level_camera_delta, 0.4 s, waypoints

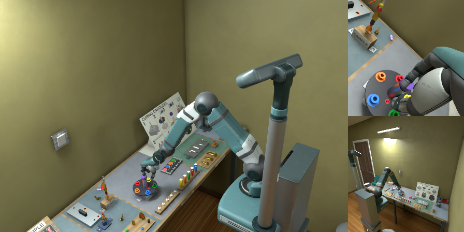R -183 1165 1357, -2 100 -3, -85 0 53, 11, tips 15 28 124, 15 65 125, 6 44 74. Base. Camera 1317, -2 51 86, 100 4 0

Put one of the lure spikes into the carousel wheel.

R537539446525456490501t500499500i500501500m500499500 B500500500
